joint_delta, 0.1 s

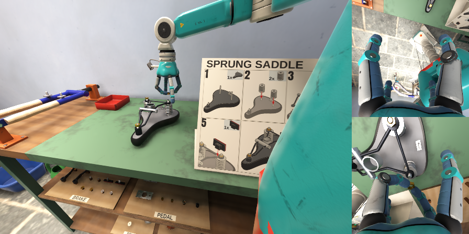R joints 70 75 -77 94 -86 77 -22, 472 -405 124, 0 0 -100, -57 -82 0, 8, tips 0 -10 110, 76 0 122, 0 11 110, -76 0 121. L joints 134 21 -82 43 -51 113 -32, 420 -9 525, 0 0 -100, 0 -100 0, 126, tips 0 73 123, 73 0 123, 0 -73 123, -73 0 123. Torso joints 516. Base. Head -49 29. Camera 136 -68 277, 58 -66 -48, -75 -66 0

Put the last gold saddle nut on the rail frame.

R497497499498497496498492t500507496i500500500m500489492 B500500500
